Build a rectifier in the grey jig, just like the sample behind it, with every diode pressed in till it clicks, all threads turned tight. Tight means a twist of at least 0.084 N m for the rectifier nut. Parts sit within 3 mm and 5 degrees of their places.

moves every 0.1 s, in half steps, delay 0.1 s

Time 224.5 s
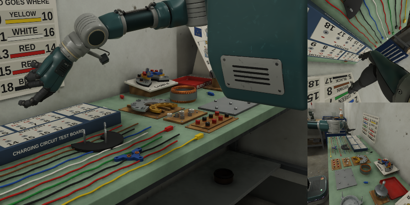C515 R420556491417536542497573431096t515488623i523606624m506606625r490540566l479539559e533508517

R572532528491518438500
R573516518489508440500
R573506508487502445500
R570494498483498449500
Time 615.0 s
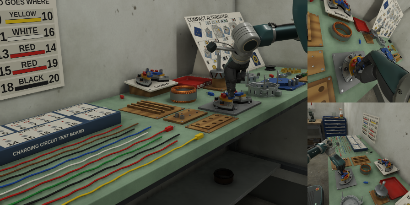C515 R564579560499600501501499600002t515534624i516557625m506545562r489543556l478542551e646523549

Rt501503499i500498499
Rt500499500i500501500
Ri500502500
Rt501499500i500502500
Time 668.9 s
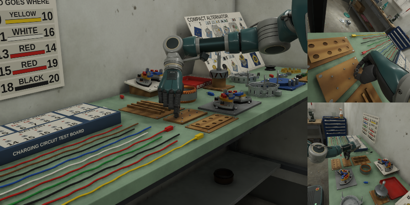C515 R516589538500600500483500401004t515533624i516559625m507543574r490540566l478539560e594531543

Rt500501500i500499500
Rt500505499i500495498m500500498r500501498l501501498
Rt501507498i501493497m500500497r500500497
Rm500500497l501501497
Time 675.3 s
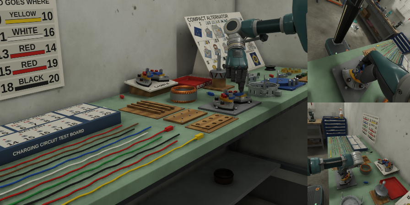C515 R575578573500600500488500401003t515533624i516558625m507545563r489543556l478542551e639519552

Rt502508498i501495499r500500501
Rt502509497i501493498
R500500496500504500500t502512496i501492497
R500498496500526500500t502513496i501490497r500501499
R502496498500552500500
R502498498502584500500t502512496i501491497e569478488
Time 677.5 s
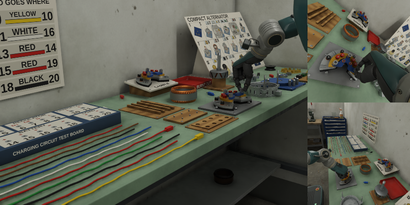C515 R577578574501600500446501584000t514536624i516558625m507545563r490543556l478542551e669505544

R496496494502600500500e431572516
R496496494502578500500
R496496496502544500500
R496496496500518500500
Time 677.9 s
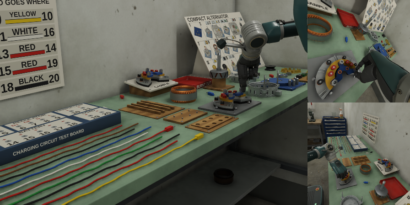C515 R577579574500600500517500599000t515537624i516558625m507545563r490543556l478542551e655521547

R496496496
hold
hold
R492494498502496500500t503505498i501494498
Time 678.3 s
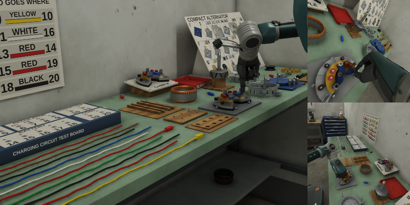C515 R577579574500600500521500598000t515537624i516558625m507545563r490543556l478542551e655521547

R490492499502490500500t500501500i500499500
R490492499500474500500t500499500i500501500
R492492498500454502500t501499500i500501500
R494494498500422502500t501499499i500501499
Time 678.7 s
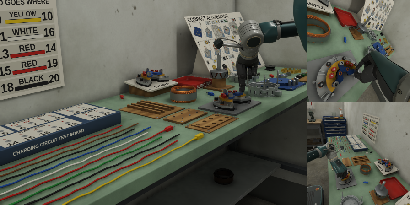C515 R576578574500600500502500600004t514534624i515561626m507545563r490543556l478542551e658518546

R500496498500398500500t501499499i500501499
R504496496500394500500t501497500i500503500
R502496496498402502500
R500496498498412502500t500498500m500500501r500500501
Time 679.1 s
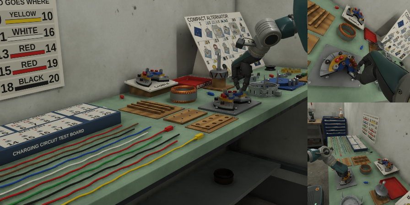C515 R576577574501600500442501581007t515532624i516563625m507545563r490543556l478542551e668507544

R500496500500426502500
R500498500500436502500m500499504r500500503l500499503
R500498498500440502500t500499501m499500504r500498506
R500498498500438502500m499500505r500499504l501498506
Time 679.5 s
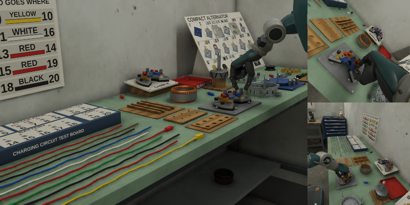C515 R576577574501600500409501540008t515531623i516563626m507544566r490543558l478541553e672500543

R500498498500436500500m499500504
R498498498500436500500m500501504r500498504l500500503
R498498496500436502500m500500502l500500502
R500498494498424502500m500500502
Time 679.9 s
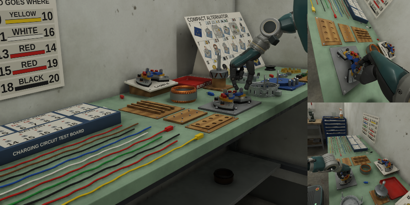C515 R576577574501600500400501490009t515530624i516564626m506545571r490540564l478540558e669504544

R500498496500404500500m500500502r500500502e443548523
R498500496500388500500m500500502l501500501
R498500496500380500500
R500502496498386500500m500499501
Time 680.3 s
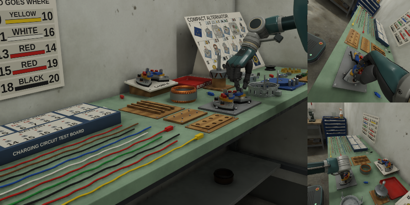C515 R575577574500600500435500424009t515530624i516564626m506544573r490540566l479539559e654515549

R502500496500400498500i499501500m500499501e409524521
R502500496500424498500t500505500i500494500
R502500498502456498500
R502502498502482498500t500503500i501494500
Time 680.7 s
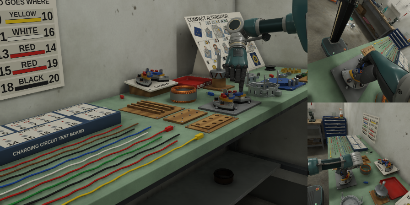C515 R575578574499600500485500401005t515532625i516560626m506543574r490540566l479539560e640518552

Rt500499500i501495500
Rt500505498i501494498r500500499
Rt501511497i502490496m500500497r500500497l500500498
R502500498i501492496
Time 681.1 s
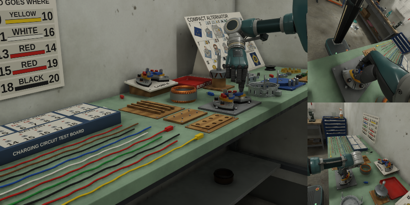C515 R575578574500600500488500401003t515532624i516558626m506544574r490540565l479539559e639519552

Rt501506498i500495498m500500497r500500497l501500497
Rm500500497r500500497
R504498498m500500497r500500497l500500498
Rt502506499m500500497r500501498l500500498
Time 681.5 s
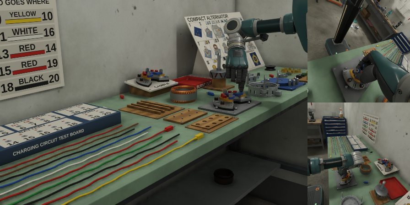C515 R576578574500600500488500401003t515533624i516559626m506544569r490540562l479539556e639519552

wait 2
Ri501493498m500500499r500501499l500501499
R500498496500502500500
R502498496500522500500
R502500498500550500500m500500499r500501499
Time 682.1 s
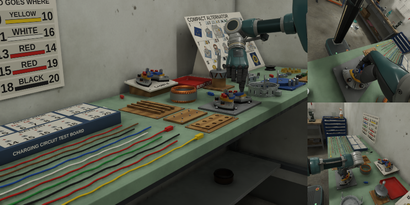C515 R576578574500600500485500401003t515533624i516558625m506544567r490541560l478540554e641518552

R502500498502582500500t501507498i501493498
R502500496502606500500t501509498i501492498m500500498r500501498l500500499e593468479
R502498496500618500500t502510497i501491497m500501498l500501498
R502498496500620502500t503511497i502489497m500500497r499501498
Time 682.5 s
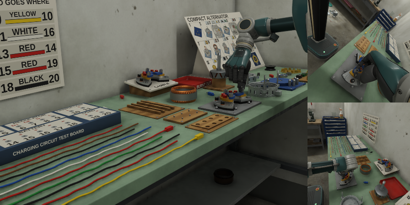C515 R576578574501600501438501422003t514533624i516559626m506544566r490542559l478540554e653515549

R500498496502604502500t504511497i502488496m500501498l500501498
R500498496502586502500m500500498r500501498
R500498498500576500500
R500498498500570500500r500500499
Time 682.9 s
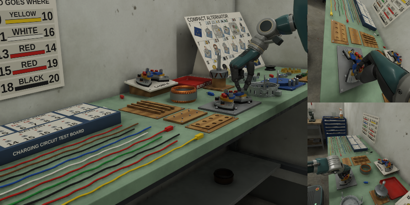C515 R576578574501600500400501493002t514534624i516558626m507545563r490543556l478542551e670503544

R500498496502564502500
R500498496502562502500
R500498496500562500500t503507498i501492497
R498498496500564500500t503509498i501491497
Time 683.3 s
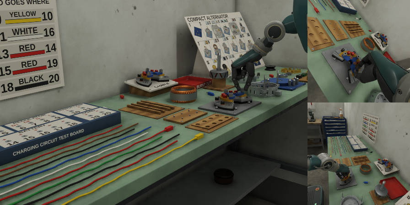C515 R576578574500600500408500539002t515534624i516558626m507545563r490543556l478542551e672500542

R498498496502568500500t503507498i501492497
R498498496502572500500t503509497i501491497
R498498496500580500500t504510497i502489497
R498496498500598500500t503511496i502489496
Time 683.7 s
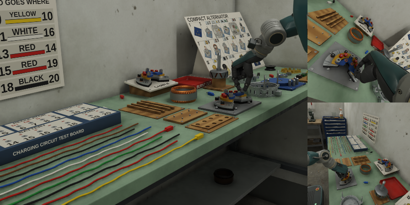C515 R576578574500600500438500579002t515534624i516558625m507545563r490543556l478542551e669505544

R498496498502610500500t503511497
R498496496502602498500
R498496496502580498500
R500496496500546498500
